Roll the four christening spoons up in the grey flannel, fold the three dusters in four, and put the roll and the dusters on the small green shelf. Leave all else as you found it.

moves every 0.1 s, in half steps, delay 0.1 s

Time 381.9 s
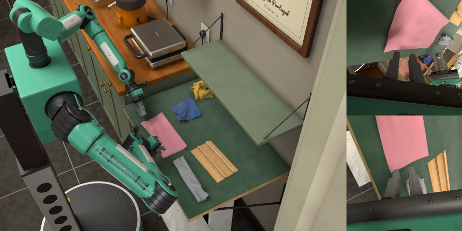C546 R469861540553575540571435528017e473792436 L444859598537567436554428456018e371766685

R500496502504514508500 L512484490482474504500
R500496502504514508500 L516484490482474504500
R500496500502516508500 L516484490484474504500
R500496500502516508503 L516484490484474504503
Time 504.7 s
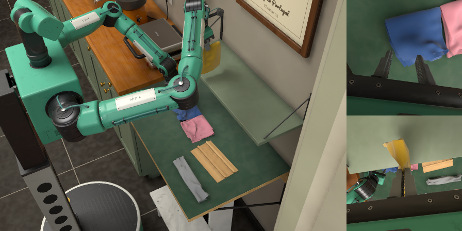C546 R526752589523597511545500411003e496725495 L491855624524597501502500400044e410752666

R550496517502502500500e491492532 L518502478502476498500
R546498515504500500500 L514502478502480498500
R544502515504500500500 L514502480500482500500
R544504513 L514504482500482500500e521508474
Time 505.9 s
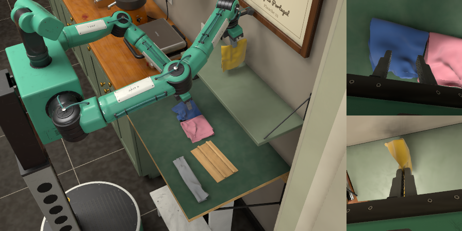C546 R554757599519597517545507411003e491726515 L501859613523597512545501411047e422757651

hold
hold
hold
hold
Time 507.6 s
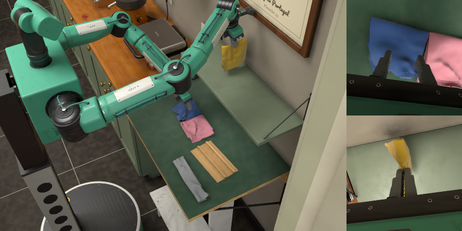C546 R555757599520596517545507411003e490726516 L501859613523597512545501411047e422757651

R507526474514500506500
R511526470514500508500
R513522464516500508500
R515522460518500508500
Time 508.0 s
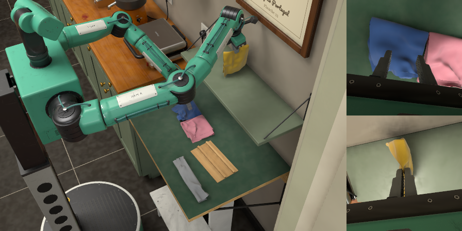C546 R556762595516595526544517412003e494732507 L501859613523597512545501411047e422757651

R519522454520500510500
R521526448522500512500e511534450
R523530446522500512500e509536450
R523532448522500510500e503542452
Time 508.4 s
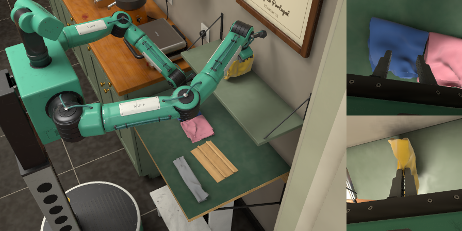C546 R561768585509591540542533415003e497740494 L501859613523597512545501411047e422757651

R521536450522500510500e501542456
R521536450522500510500
R521536452520500510500 L498498500
R519536456518500510500
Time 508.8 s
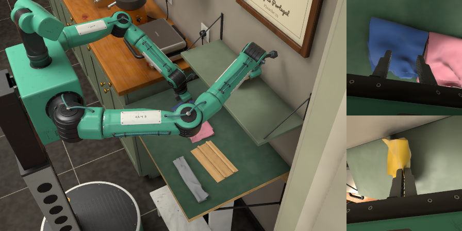C546 R567776574502584555539550422003e498749482 L501859613523597512545501411047e422757651

R515534462518500508500
R513530464516500506500
R511526470512500506500
R509520476508500504500
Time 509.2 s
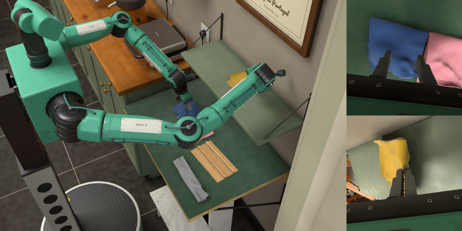C546 R571784565496576565535562430003e497756476 L501859613523597512545501411047e422757651

R504516482506500502500
R502512486506502502500
R500508492
hold
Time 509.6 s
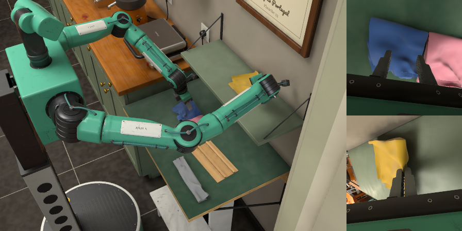C546 R573789560495572569533567433003e497760474 L501859613523597512545501411047e422757651

hold
hold
hold
hold
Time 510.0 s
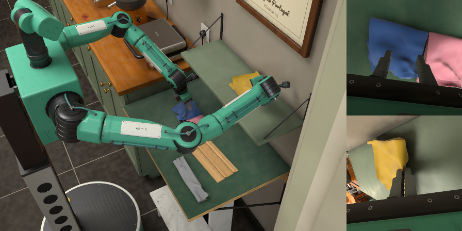C546 R574789560495572569533567433003e497760474 L501859613523597512545501411047e422757651

R494496502
R494494504
R494496502
hold
hold
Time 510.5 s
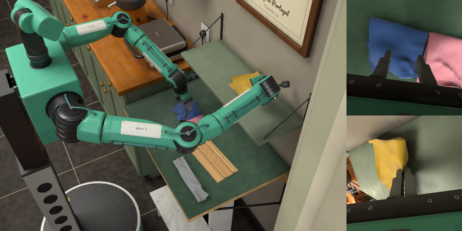C546 R573789560495572569533567433003e497760474 L501859613523597512545501411047e422757651

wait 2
R494498496
R494498492500498500510
R496498494500498500506
R496496498500500500504
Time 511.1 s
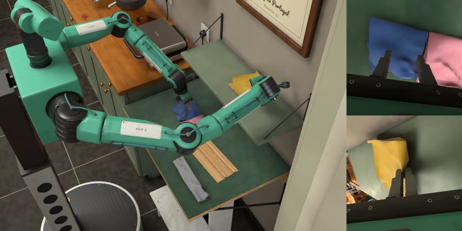C546 R573789559494572569533567434013e496760473 L501859613523597512545501411047e422757651

R494494502
hold
R498496498
R500496492
